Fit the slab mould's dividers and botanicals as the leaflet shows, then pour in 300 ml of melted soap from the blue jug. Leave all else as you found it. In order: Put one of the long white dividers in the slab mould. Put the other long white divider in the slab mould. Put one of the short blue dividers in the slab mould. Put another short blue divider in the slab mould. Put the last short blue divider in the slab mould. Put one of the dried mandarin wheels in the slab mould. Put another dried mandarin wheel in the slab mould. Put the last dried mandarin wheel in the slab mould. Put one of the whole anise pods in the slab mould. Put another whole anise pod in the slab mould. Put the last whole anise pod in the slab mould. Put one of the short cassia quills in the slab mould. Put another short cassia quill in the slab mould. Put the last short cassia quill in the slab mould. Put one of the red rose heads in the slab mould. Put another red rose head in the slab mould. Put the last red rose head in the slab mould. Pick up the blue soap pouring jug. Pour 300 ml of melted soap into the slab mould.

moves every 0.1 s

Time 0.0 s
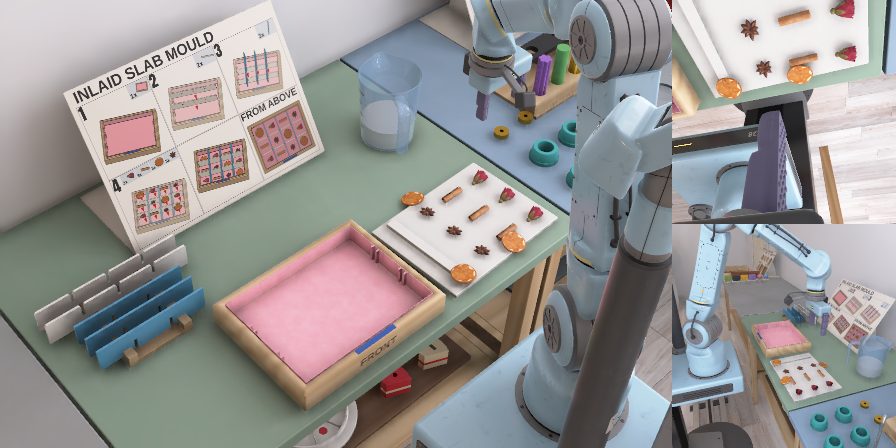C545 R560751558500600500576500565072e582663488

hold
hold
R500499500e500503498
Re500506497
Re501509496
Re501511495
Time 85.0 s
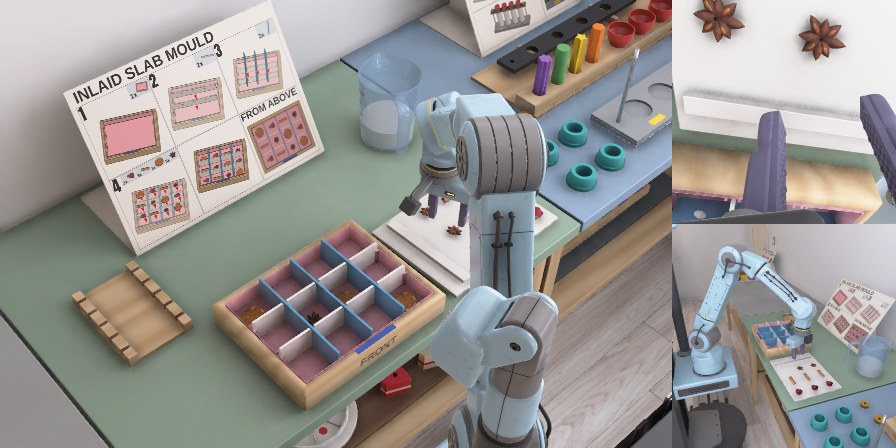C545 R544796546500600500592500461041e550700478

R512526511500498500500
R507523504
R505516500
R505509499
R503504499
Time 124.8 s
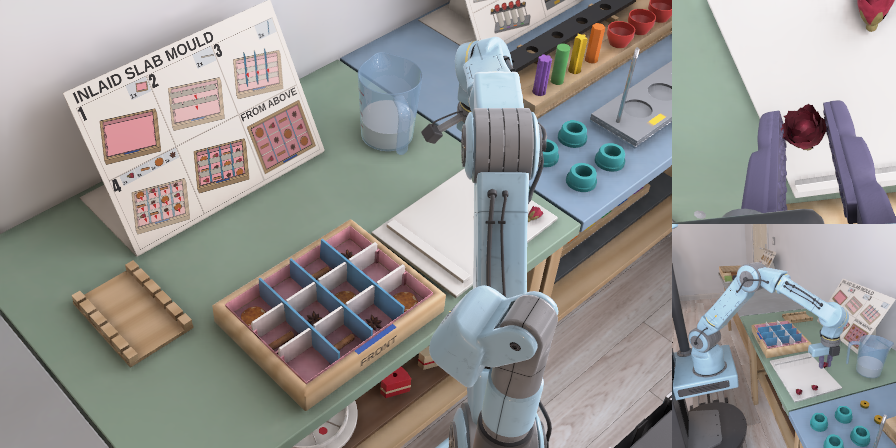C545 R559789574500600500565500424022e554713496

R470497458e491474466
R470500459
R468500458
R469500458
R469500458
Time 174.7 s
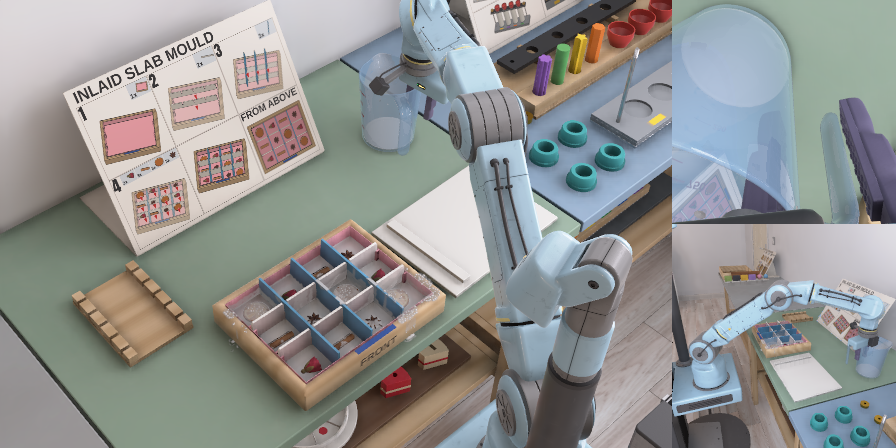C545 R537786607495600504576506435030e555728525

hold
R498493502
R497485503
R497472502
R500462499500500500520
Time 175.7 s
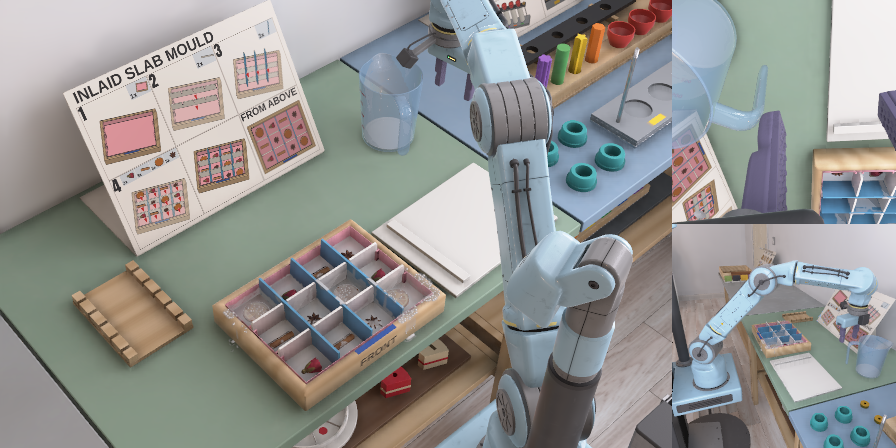C545 R547763594498600502576503435050e560714513

R516489480498500498500
R508495491
hold
hold
hold
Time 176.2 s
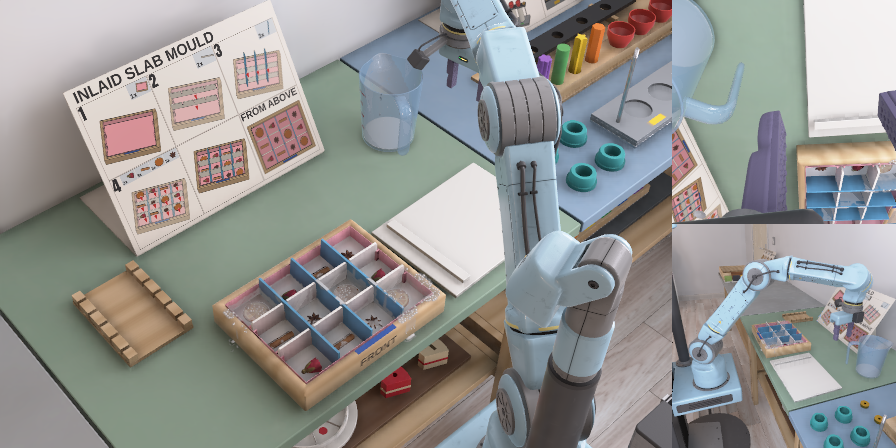C545 R552760589500600500576500435050e562710508

hold
hold
hold
hold
hold
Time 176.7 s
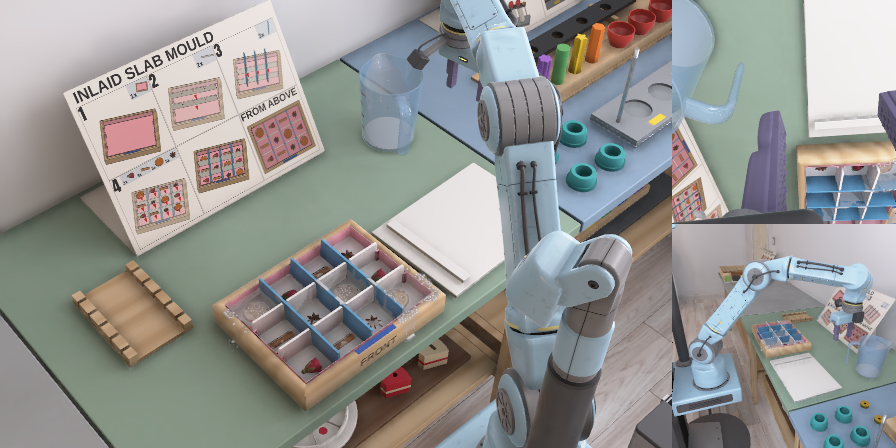C545 R552760589500600500576500435050e561710508

hold
hold
hold
hold
hold
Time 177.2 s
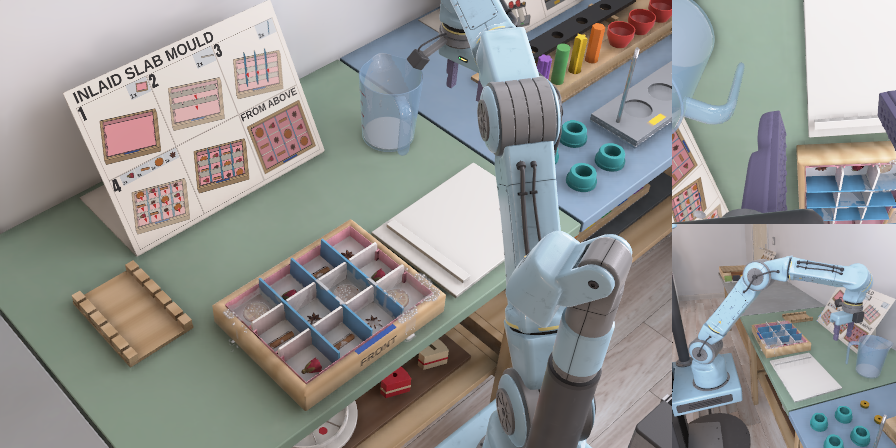C545 R552760589500600500576500435050e561710508

hold
hold
hold
hold
hold
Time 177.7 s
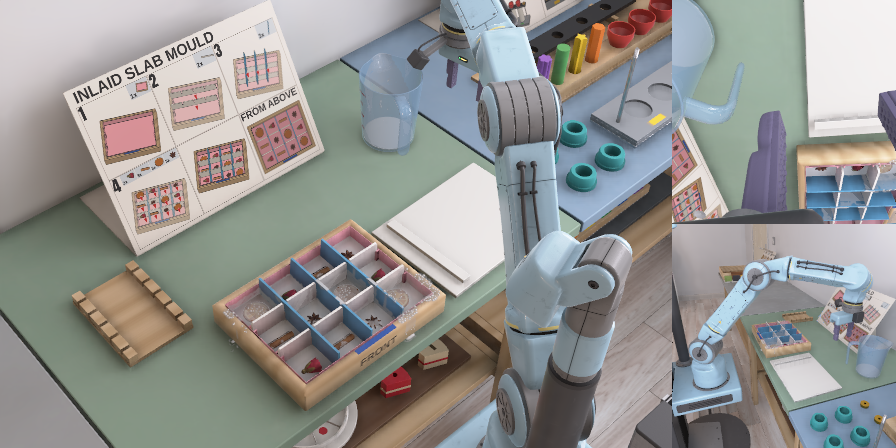C545 R552760589500600500576500435050e561710508

done
